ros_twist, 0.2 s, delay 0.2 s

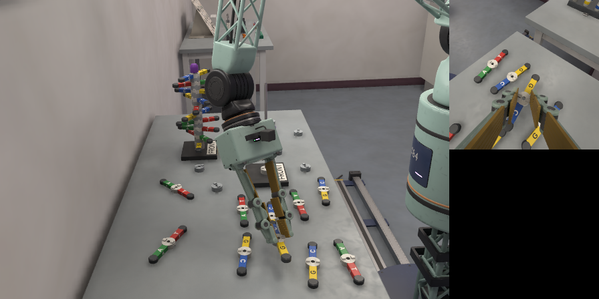R 576 312 68, -27 47 -84, 86 51 1, 29. Camera 679 1141 645, 1 -91 -41, -100 1 -4

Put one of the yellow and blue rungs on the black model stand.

twist: {linear: {x: 0.016, y: -0.176, z: 0.166}, angular: {x: -0.01, y: -0.01, z: -0.03}}
gripper: {position: 0.020}
